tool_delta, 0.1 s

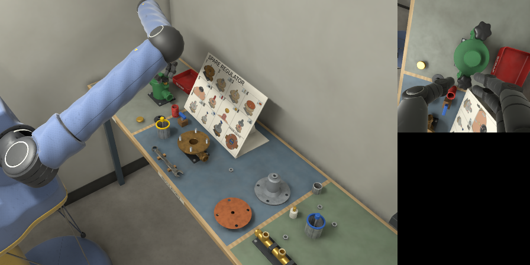R -192 1072 1544, 0 100 0, 65 1 76, 39, tips 0 -32 177, 15 31 178, -15 30 178. Base. Camera 1233, -2 68 73, 100 2 0

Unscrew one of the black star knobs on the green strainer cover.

R498500500500500500499t500501500i500500500m500500500 B500500500
